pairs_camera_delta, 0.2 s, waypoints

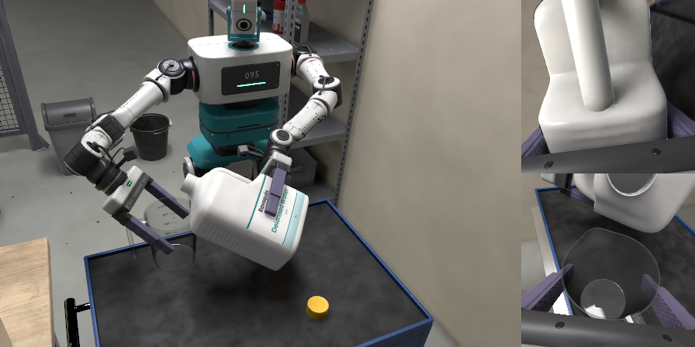R -199 131 1032, 71 63 31, -13 55 -82, 115. L -3 111 963, -20 72 -66, -38 57 73, 117. Camera 791, 4 -83 -56

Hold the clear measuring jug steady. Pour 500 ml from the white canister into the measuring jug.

R: position x=+0 y=-1 z=+1 grip=-10 | L: position x=+2 y=-6 z=-3 rotation rx=-0.6 ry=-0.1 rz=+0.0 grip=-10
